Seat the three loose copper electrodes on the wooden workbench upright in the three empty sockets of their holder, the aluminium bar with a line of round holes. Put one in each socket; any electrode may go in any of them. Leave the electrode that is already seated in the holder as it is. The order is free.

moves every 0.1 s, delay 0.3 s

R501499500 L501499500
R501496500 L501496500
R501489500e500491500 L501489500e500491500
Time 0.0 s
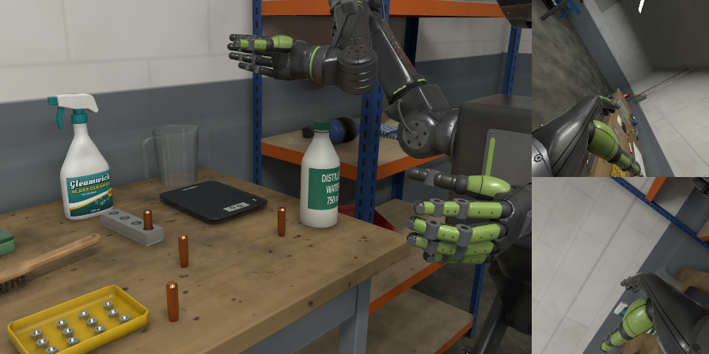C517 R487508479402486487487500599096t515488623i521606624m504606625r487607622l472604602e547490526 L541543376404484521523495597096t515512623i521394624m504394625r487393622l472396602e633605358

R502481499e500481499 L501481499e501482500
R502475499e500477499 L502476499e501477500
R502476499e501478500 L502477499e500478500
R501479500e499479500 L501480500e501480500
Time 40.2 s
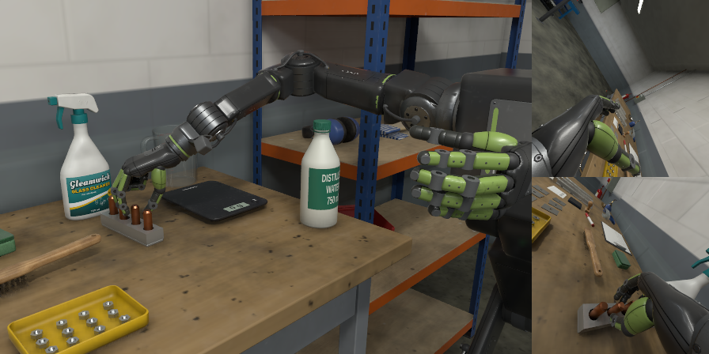C517 R435587478476597494407475473024t515527624i524566625m506567625r490541561l478540557e521528542 L541530376404484521522495597096t515512623i521394624m504394625r487393622l472396602e633593358

R522457489499500503500r500500502
R532461484499500504500r500500502
R539468480499500504500l500499501
R541475480499500503500r500499501
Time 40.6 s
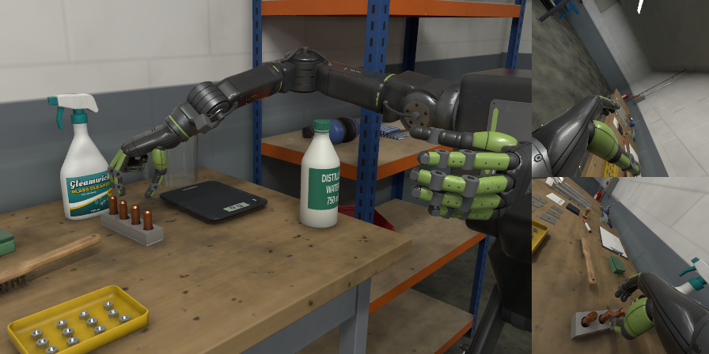C517 R437575477475597493407474474036t515522624i524573625m507572625r490541564l478540558e523527544 L541530376404484521523495597096t515512623i521394624m504394625r487393622l472396602e633593358

R538480481498500503500
R528487486
R517492491
R508496496500500500500
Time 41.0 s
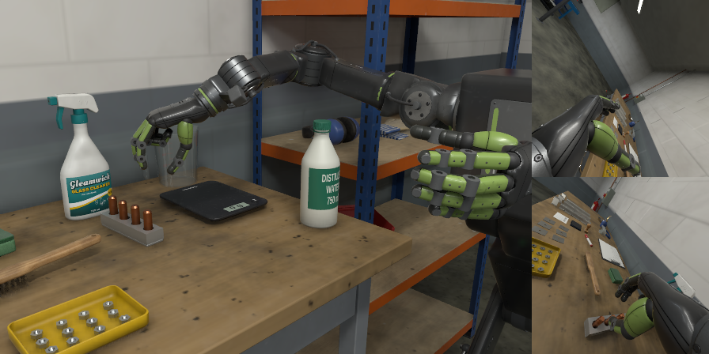C517 R452561469469595492409468474036t515521624i524573625m507573625r490541566l479539560e527523547 L541530376404484521523495597096t515512623i521394624m504394625r487393622l472396602e633593358

hold
R502498500
hold
hold
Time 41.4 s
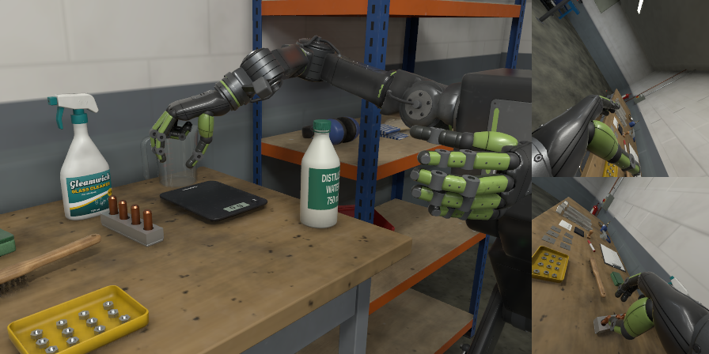C517 R459557465467594491409466475036t515521624i524573625m507573625r490540566l478539560e527521547 L541530376404484521523495597096t515512623i521394624m504394625r487393622l472396602e633593358

hold
hold
hold
hold
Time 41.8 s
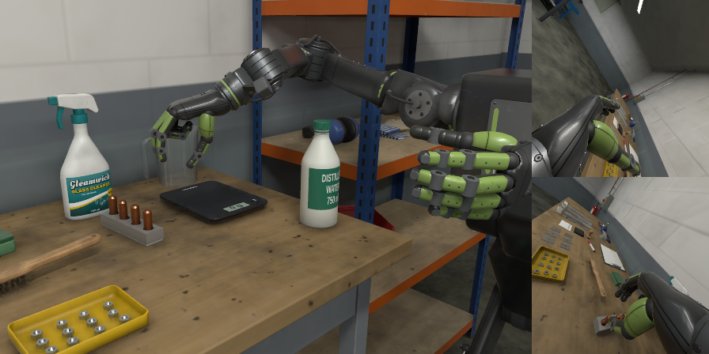C517 R460557465467594491409466475036t515521624i524573625m507573625r490540566l478539560e528521547 L541530376404484521523495597096t515512623i521394624m504394625r487393622l472396602e633593358

hold
hold
hold
hold
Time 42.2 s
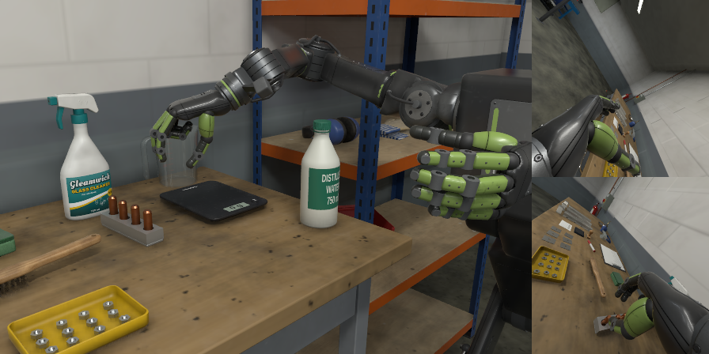C517 R460557465468594491409466475036t515521624i524573625m507573625r490540566l478539560e528521547 L541530376404484521523495597096t515512623i521394624m504394625r487393622l472396602e633593358

hold
hold
hold
hold
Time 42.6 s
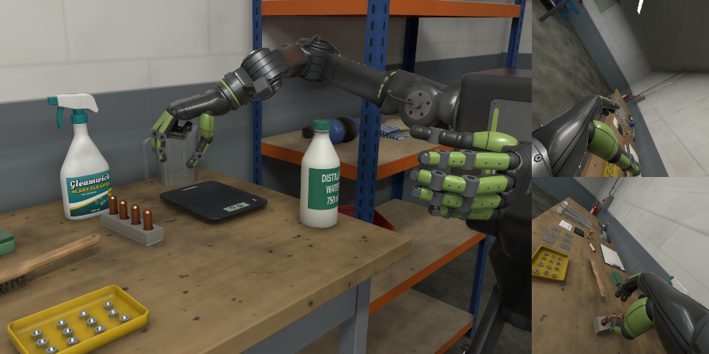C517 R460557465468594491409466475036t515521624i524573625m507573625r490540566l478539560e528521547 L541530376404484521523495597096t515512623i521394624m504394625r487393622l472396602e633593358

done
